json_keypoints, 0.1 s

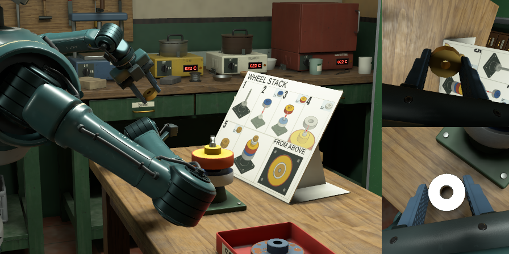R 388 -3 46, 43 43 -79, 71 -70 0, 49. L 478 345 218, 59 17 -79, 80 -8 59, 40. Base. Camera -119 -1277 513, 40 89 -22, 91 -41 0
{"right": {"points": [336.1, -54.5, 141.0, 363.0, 21.3, 45.4, 412.3, -27.5, 45.8]}, "left": {"points": [406.6, 325.3, 311.9, 502.1, 342.9, 235.3, 453.8, 347.7, 199.7]}, "base": [0.0, 0.0, 0.000]}

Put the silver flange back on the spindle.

{"right": {"points": [335.1, -53.5, 193.0, 366.8, 18.3, 97.4, 408.3, -24.2, 97.7]}, "left": {"points": [406.3, 325.3, 312.3, 485.9, 344.5, 224.0, 469.5, 346.1, 211.9]}, "base": [-0.2, 0.0, 0.000]}
